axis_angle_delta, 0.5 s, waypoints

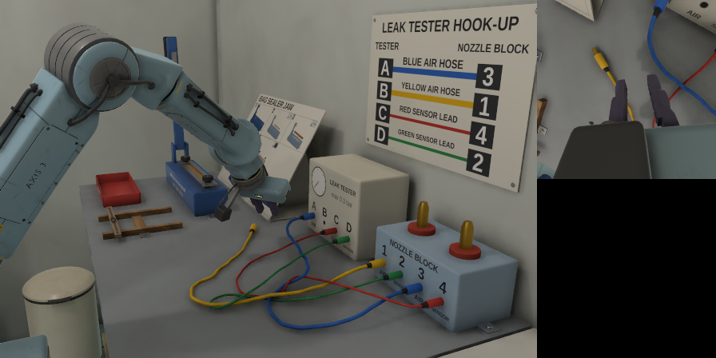R 630 211 83, 43 34 -84, 62 -78 0, 26. Base. Camera 251 -716 432, 38 89 -27, 92 -39 0

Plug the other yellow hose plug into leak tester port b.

position: -3.1 4.2 -1.2; rotation: 0.03 -0.03 1.00 12.6
base: 0.0 0.0 0.0
